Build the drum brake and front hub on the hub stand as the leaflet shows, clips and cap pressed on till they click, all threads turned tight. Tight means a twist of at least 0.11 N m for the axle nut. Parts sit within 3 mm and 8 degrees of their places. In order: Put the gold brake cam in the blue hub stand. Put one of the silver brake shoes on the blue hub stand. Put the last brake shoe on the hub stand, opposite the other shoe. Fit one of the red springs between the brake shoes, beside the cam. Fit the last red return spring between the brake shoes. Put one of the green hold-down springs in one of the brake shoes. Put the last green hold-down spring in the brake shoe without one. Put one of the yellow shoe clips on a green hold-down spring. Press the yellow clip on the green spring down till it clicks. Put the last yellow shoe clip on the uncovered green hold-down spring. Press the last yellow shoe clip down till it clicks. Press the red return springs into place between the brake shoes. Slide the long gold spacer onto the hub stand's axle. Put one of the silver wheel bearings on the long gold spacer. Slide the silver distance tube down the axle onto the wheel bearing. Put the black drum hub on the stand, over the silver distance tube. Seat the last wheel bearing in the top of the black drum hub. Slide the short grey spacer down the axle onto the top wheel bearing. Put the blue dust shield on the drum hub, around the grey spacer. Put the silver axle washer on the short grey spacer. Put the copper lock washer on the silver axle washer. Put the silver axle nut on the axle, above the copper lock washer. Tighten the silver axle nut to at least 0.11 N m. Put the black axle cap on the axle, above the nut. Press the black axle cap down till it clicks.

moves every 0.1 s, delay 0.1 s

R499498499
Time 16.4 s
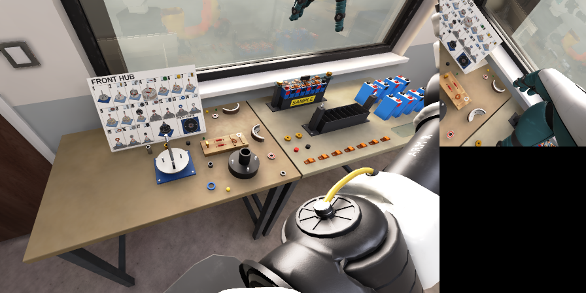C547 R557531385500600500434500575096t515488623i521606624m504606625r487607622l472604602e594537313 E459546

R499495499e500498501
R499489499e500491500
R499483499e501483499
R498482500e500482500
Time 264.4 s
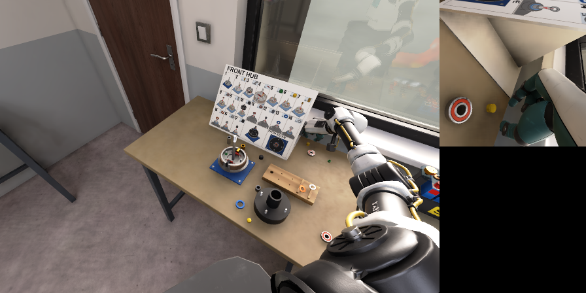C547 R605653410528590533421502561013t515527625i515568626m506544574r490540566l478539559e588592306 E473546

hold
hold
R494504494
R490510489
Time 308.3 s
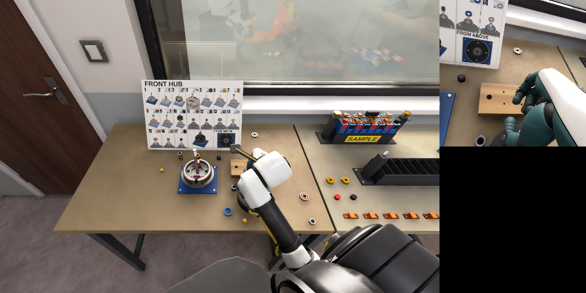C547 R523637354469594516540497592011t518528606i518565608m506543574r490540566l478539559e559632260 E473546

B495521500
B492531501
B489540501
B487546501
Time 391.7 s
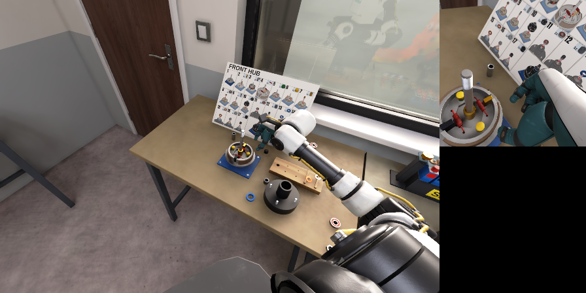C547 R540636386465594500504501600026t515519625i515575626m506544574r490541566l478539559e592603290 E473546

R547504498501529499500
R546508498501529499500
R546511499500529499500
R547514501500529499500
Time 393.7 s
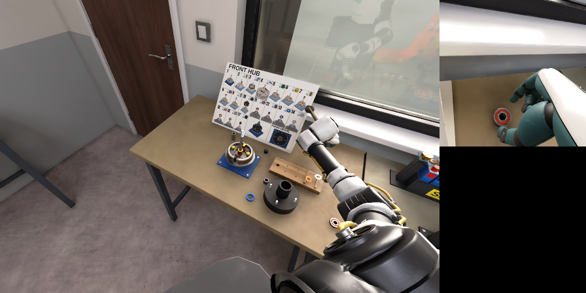C547 R609655404492595530593497536026t515519625i515575626m506544574r490541566l478539559e583605298 E473546

R498509501
R500504499
hold
hold
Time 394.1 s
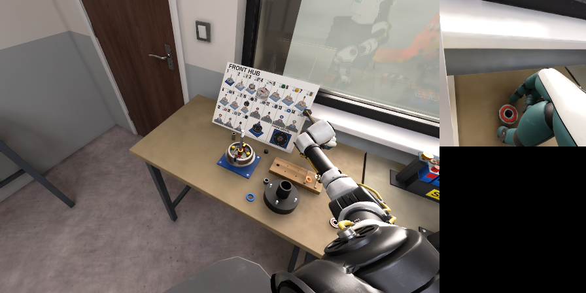C547 R608659405492595530593496536026t515518625i515575626m506544574r490541566l478539559e580607300 E473546

Rt500506500i500495500
Rt499506500
Rt499506500i499495500
Rt499506500i499494500
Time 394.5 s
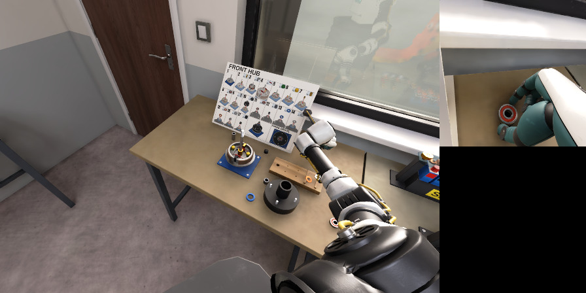C547 R609659405492595530593497536020t516522625i516571626m506544574r490541566l478539559e580607300 E473546

Ri500494500
Rt499506500i500493500
R499500499t500505499i501495499
Rt500508498i501493498m500500497r500500497l501500498
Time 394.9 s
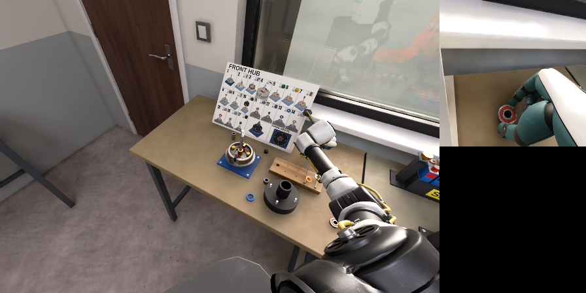C547 R609659405492595530593497536017t516524625i515567626m506544574r490541566l478539559e580607300 E473546

R499500499
Rt500511498i501491498m500500497r500500497l501500497
Rm500500497r500500497
R499499499500501500500m500500497l500500498
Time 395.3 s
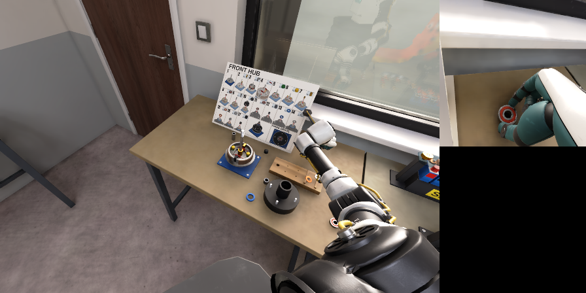C547 R608659405492595530593497536016t516525625i515567626m506544570r490541562l479539556e580607300 E473546

Rm500500497r500500497l500500498
hold
Rt500508499i501493499m500500498l500501499
Rt500503500i500498500m500500501r500500501l500500501
Rt500499500i500501500
Rt500496500i500503500
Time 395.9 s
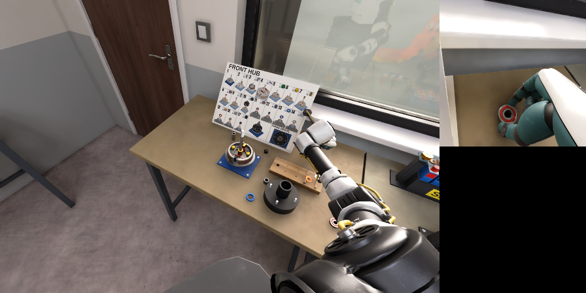C547 R608659405492595530594497535016t516525625i515568626m506544568r491540560l479540555e580607300 E473546

Rt500494500i500504500
Rt499495499i500504499m500500502r500500502l500500502
Ri500502499r500500503
Rm500500502r499501503
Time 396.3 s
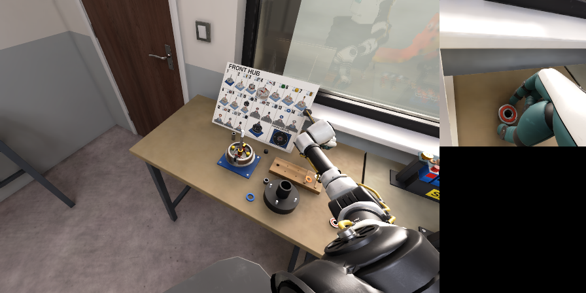C547 R608659405492595530594497535022t516521624i515572626m506544570r491540562l478539556e579607300 E473546

R499499499m500500502r500500502l500500502
R500500499t499499500i500499500m500500502r500500502
Rt498499500m500500502l500500502
Rm500500502r500500502l501500501
Rm500500502
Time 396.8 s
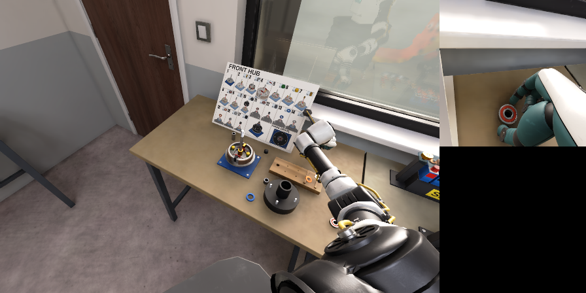C547 R609659405492595530594497535023t516520624i515572625m506544573r490541566l478539559e579607300 E473546

Rt499503500i500495500
Rt499504500
Ri500495500
Rt499504500i500495500
Rt499504500i500495500
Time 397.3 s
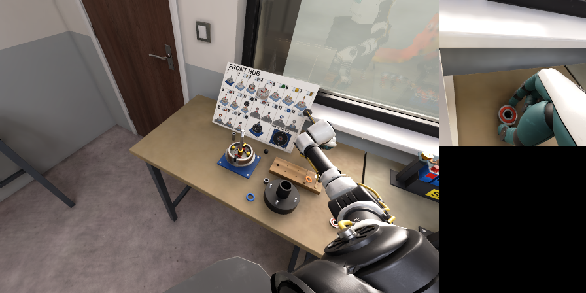C547 R609659405492595530594497535019t516522624i515568625m506544574r490541566l479539559e579607300 E473546

Rt499500500i500499500
Rt499504499i500496498m500500499r500500499
Rt500506499i501494498m500500497r500500497l500500497
R499501499t500507499
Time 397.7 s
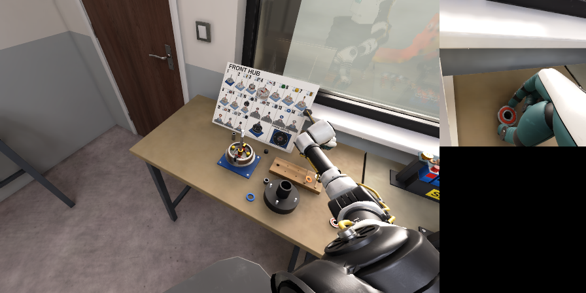C547 R609659405492595530594497535018t516521624i515565625m506544573r490541566l479539559e579607300 E473546

Rm500500497r500500497
Rm500500497r500500497l500500498
Rt499507499m500500497l500501498
Rm500500497r500500497l500501498
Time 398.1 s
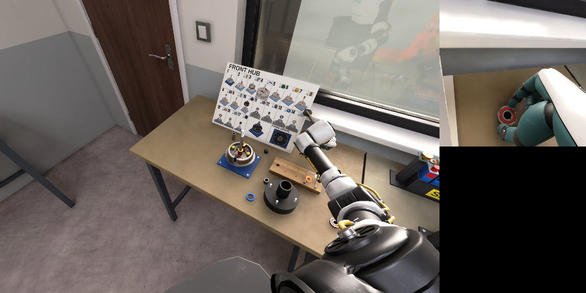C547 R609659405492595530594497535017t516522624i516565625m507544569r491540562l479539556e579607300 E473546

hold
Rm500500497r499501498l500501498
R499499499
R497492495
R493483490
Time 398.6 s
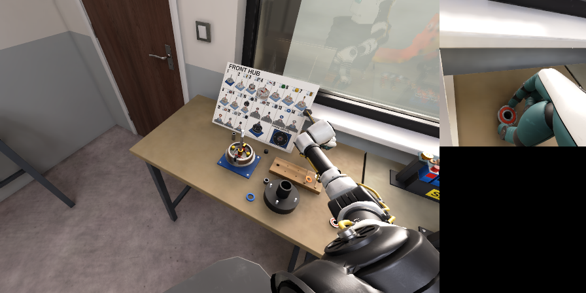C547 R608659404492595530594497535017t515523624i516565625m507544565r490541559l478541553e580607299 E473546

R482474483501497499500t500505499i500496499m500500501
R471469476500494500500t501504499m500500502l501499501
R463466477500491500500r500500501
R459465483500487500500t501505499
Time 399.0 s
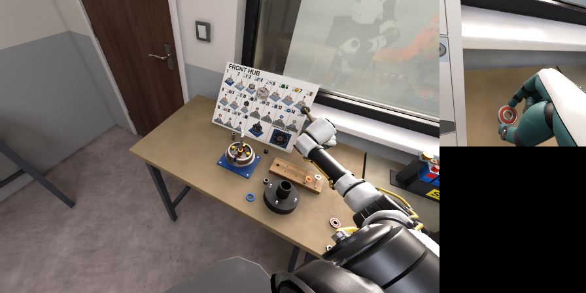C547 R600649397491595530592496540017t515523624i515566625m507544566r490541559l479541553e590604292 E473546

R456465490499484500500i501495499
R455466495499481501500t500506499i501494499r500501499
R454466499499479501500m500500499l500501499
R455466501499478500500
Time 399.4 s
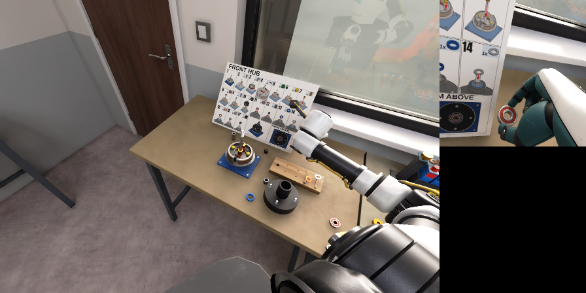C547 R582636393484595527580496560017t516523624i515565625m507544567r490542559l479540554e600593289 E473546

R454466504500476500500i500495499
R453468505500475501500
R452470505500474501500i501494498
R452472504500474500500i501495499
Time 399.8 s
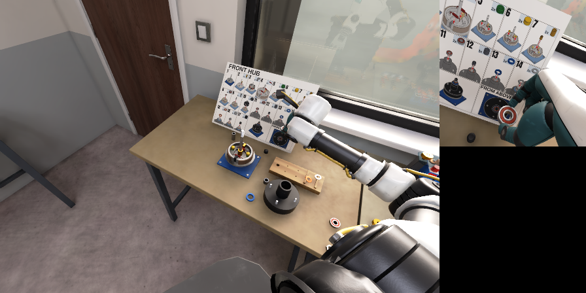C547 R560621395475595518550497586017t516523624i515565625m507544566r490542559l478541553e599590294 E473546

R453474503500473500500t501504500i501496499m500500501l500499501
R452477502500472500500r500500501
R453482498500472500500
R454486494500472500500t500504499m500500501r500499501l501500501
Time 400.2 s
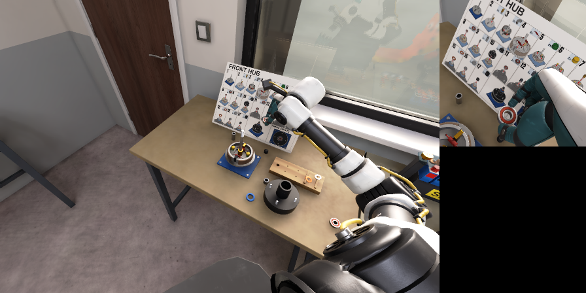C547 R540612395470595507513497599017t516522624i515566625m507544567r490542559l478540554e588599301 E473546

R456492486500472501500
R459499480500474501500
R468505477500479500500
R479506480500486500500
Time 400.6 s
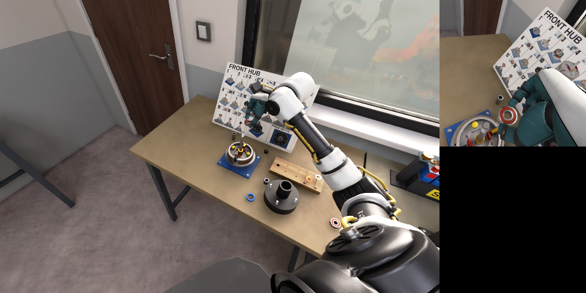C547 R525611388469595496479497598017t516522624i515565625m507544567r490541560l479540554e582602303 E473546

R490504487500493500500
hold
R499498499
hold
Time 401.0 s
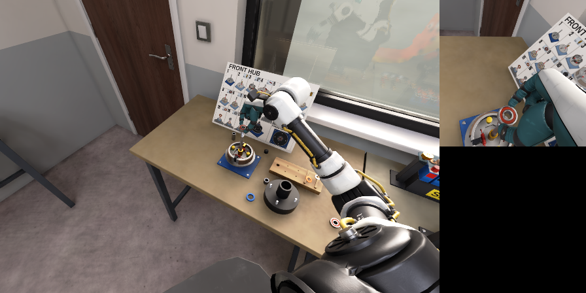C547 R521613384470595494470497595017t516522624i515565625m507544567r490541560l479540554e581604302 E473546

R499498499
R499499499
R499502498
R499505498
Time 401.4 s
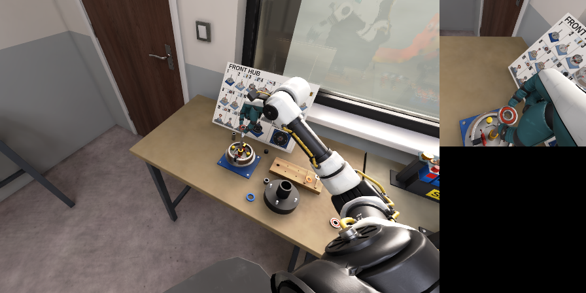C547 R521613384470595494470497596017t516522624i515565625m507544567r490541560l479540554e581604302 E473546

R499506499
R499505499
R499502499
hold
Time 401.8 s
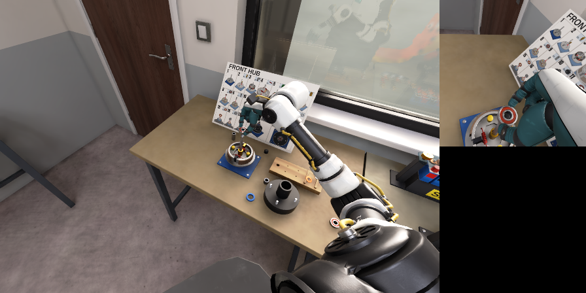C547 R521616384470595493471497596017t516522624i515565625m507544567r490541560l479540554e581605301 E473546

hold
R499510499
R499523499
R499533499
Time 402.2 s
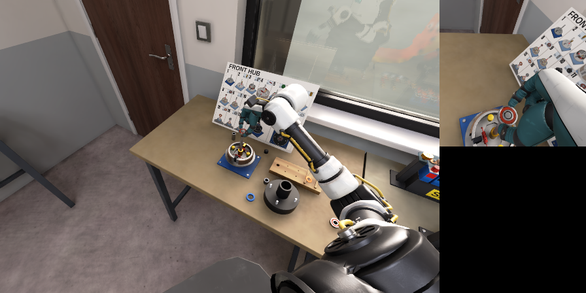C547 R521621384470595493470497595017t516522624i515565625m507544567r490541560l479540554e580608299 E473546

R499535499
R499535499
R499533499
R499525499
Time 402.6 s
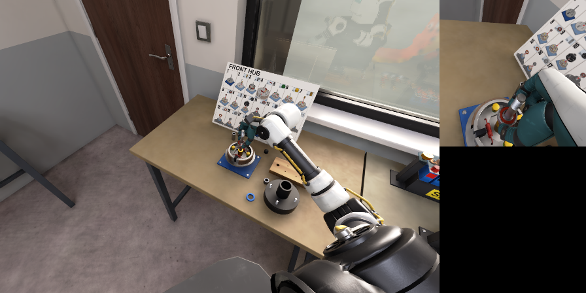C547 R521634384470595493470497595017t516522624i515565625m507544567r490541560l479540554e577613295 E473546

R499516499
R499506499
R499501499
hold
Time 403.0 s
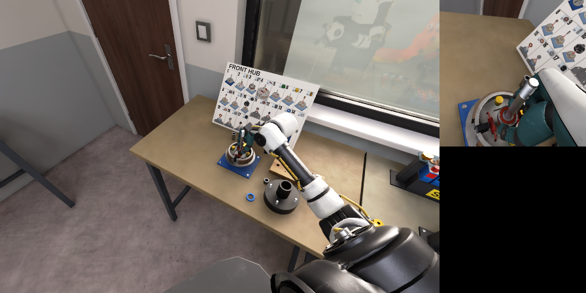C547 R521641384470595494470497595017t516522624i515565625m507544567r490541560l479540554e575616292 E473546

hold
Ri500498500
Rt500501500i500499500
Rt500499500i500501500
Rt500496500i500503500
Rt500495500i500504500
Ri500505500
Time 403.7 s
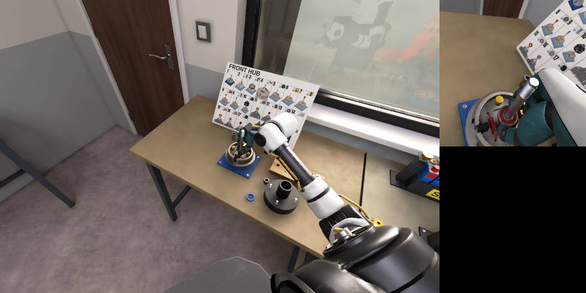C547 R521641384470595494471497596022t516519624i515569626m507544567r490541560l479540554e575616292 E473546

Rt500501500i500505500m500500503r500500502l500500502
Rt500502500m500500505r500500503l500500503
Rm499500505r500501503
Rm499500504r500500502
